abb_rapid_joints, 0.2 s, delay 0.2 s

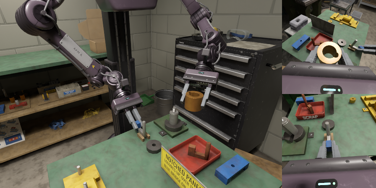R joints 36 45 -118 91 54 -45 -108, 419 -217 811, 80 -3 -60, -4 -100 0, 14. L joints 32 23 -58 75 -30 -5 -149, 541 -72 913, 34 -76 -55, -91 -41 0, 57. Torso joints 874. Base. Camera 860 -488 1197, -75 49 -44, 57 82 -4
T_ROB_R: MoveAbsJ [35.8,45.3,-118.2,91.5,54.3,-44.7,-107.6], vmax, fine, tool0;
T_ROB_R: g_MoveTo 13.7;
T_ROB_L: MoveAbsJ [31.8,22.7,-58.4,75.1,-29.7,-4.7,-148.6], vmax, fine, tool0;
T_ROB_L: g_MoveTo 57.2;
Set_torso [874.0];
Set_base [0.0,0.0,0.0];

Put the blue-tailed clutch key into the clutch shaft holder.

T_ROB_R: MoveAbsJ [35.4,39.1,-120.0,94.0,63.0,-51.1,-116.1], vmax, fine, tool0;
T_ROB_R: g_MoveTo 0.0;
T_ROB_L: MoveAbsJ [31.8,22.9,-58.3,75.4,-29.7,-4.7,-148.5], vmax, fine, tool0;
T_ROB_L: g_MoveTo 47.2;
Set_base [-0.1,-0.2,0.0];
